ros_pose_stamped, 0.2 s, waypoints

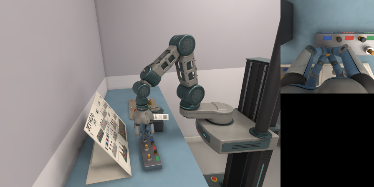R 495 72 65, -1 0 -100, 64 76 0, 6, tips 0 -11 158, 13 0 157, 0 14 157, -13 0 157. Base. Camera 521 764 568, -2 -94 -35, -100 5 -6
pose: {position: {x: 0.4952, y: 0.0715, z: 0.0654}, orientation: {x: -0.343, y: -0.939, z: -0.001, w: 0.003}}
gripper: {position: 0.0061}
thumb: {thumb_x: 0.0000, thumb_y: -0.0111, thumb_z: 0.1575}
index: {index_x: 0.0128, index_y: 0.0000, index_z: 0.1572}
middle: {middle_x: 0.0000, middle_y: 0.0140, middle_z: 0.1572}
ring: {ring_x: -0.0126, ring_y: 0.0000, ring_z: 0.1569}
base: {forward: 0.0000, left: 0.0000, turn_left: 0.000}

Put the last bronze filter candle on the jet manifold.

pose: {position: {x: 0.4954, y: 0.0715, z: 0.0642}, orientation: {x: -0.343, y: -0.939, z: -0.001, w: 0.003}}
gripper: {position: 0.0000}
thumb: {thumb_x: 0.0000, thumb_y: -0.0006, thumb_z: 0.1521}
index: {index_x: -0.0022, index_y: 0.0020, index_z: 0.1492}
middle: {middle_x: 0.0010, middle_y: -0.0019, middle_z: 0.1482}
ring: {ring_x: 0.0014, ring_y: 0.0020, ring_z: 0.1489}
base: {forward: 0.0001, left: 0.0000, turn_left: 0.000}
